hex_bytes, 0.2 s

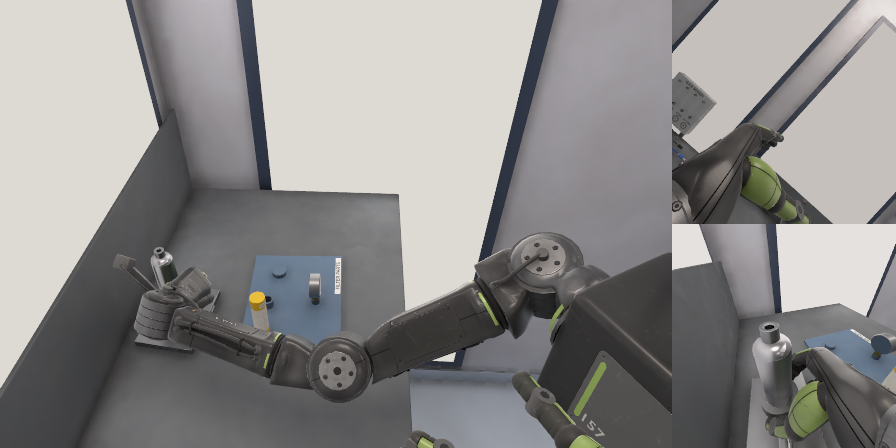R -321 772 686, -50 78 39, 59 -2 81, 55, tips 14 9 124, 24 79 126, 6 79 125, -10 43 56, -22 41 51. L 100 347 191, -59 2 81, 79 23 57, 96, tips 15 12 123, 21 -106 124, 4 -106 125, -13 -107 122, -28 -104 102. Base. Camera 851, 0 65 76, 100 0 0

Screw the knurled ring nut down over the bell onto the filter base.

80680881192F80468A6158037ED801801814801800812801800800800800800800800800800800800800000800800800800800800800800800800800800800800800800800800
